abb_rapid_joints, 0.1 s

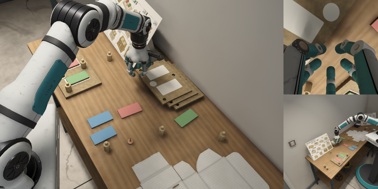R joints -51 60 68 0 53 -131, 483 521 95, -1 0 -100, -100 -2 1, 39, tips 0 -27 146, 26 -9 147, 16 22 147, -16 22 147, -26 -9 147. Torso joints 802. Base. Camera 306 -334 984, 15 62 -77, 98 -19 4
MoveAbsJ [-50.7,59.7,67.8,0.3,52.6,-130.7], vmax, fine, tool0;
g_MoveTo 38.5;
Set_thumb [0.0,-27.2,146.2];
Set_index [25.8,-8.6,146.9];
Set_middle [16.4,22.2,146.8];
Set_ring [-15.9,21.9,146.6];
Set_little [-25.5,-8.7,146.5];
Set_torso [802.3];
Set_base [0.0,0.0,0.0];

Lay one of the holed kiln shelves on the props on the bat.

MoveAbsJ [-45.8,63.2,61.7,-0.3,55.0,-147.9], vmax, fine, tool0;
g_MoveTo 39.0;
Set_thumb [0.0,-27.3,146.2];
Set_index [26.1,-8.8,146.2];
Set_middle [16.7,22.8,146.2];
Set_ring [-15.8,21.8,146.7];
Set_little [-25.4,-8.7,146.6];
Set_base [-0.1,0.1,0.0];
